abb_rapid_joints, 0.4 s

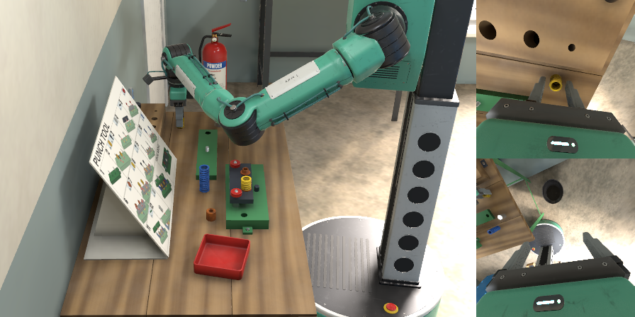R joints 113 55 -92 118 -71 98 -115, 478 -243 336, 0 0 -100, 0 -100 0, 110. L joints 58 20 -65 83 59 -98 64, 633 84 27, 0 0 -100, 17 -99 0, 42. Torso joints 652. Base. Camera 233 1751 962, 11 -84 -53, -99 -14 2
T_ROB_R: MoveAbsJ [112.6,54.6,-92.0,118.1,-70.7,98.1,-115.3], vmax, fine, tool0;
T_ROB_R: g_MoveTo 110.0;
T_ROB_L: MoveAbsJ [58.3,20.4,-65.0,83.2,58.8,-97.6,63.7], vmax, fine, tool0;
T_ROB_L: g_MoveTo 41.8;
Set_torso [652.2];
Set_base [0.0,0.0,0.0];

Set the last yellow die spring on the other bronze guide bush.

T_ROB_L: MoveAbsJ [58.2,20.3,-65.1,83.0,58.7,-97.6,63.6], vmax, fine, tool0;
T_ROB_L: g_MoveTo 1.8;
Set_base [0.0,0.1,0.0];
